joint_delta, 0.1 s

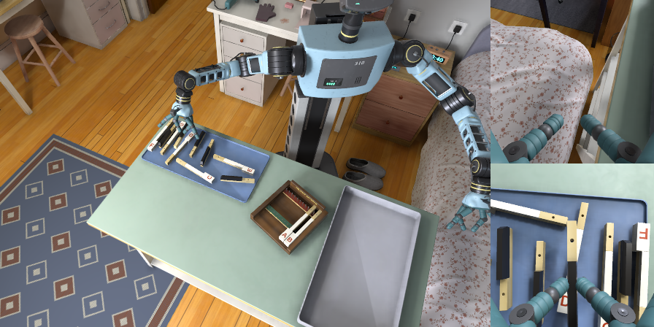R joints -49 16 81 110 67 -82 60, 119 -645 106, 42 -21 -88, -43 -90 1, 112, tips 19 -88 118, 19 88 118, -19 10 132, -19 -10 132. L joints 38 51 -35 79 -121 48 -90, 662 366 125, 70 -15 -69, -20 -98 0, 112, tips 19 88 119, 19 -88 119, -19 -17 132, -19 17 131. Torso joints 735. Base. Camera 1061 -457 1254, -55 5 -83, 9 100 0

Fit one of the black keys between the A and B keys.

R496509474554539471451500t500500500i500500500m500482492r500517492 Lt500501500i500500500m500500500r500500500
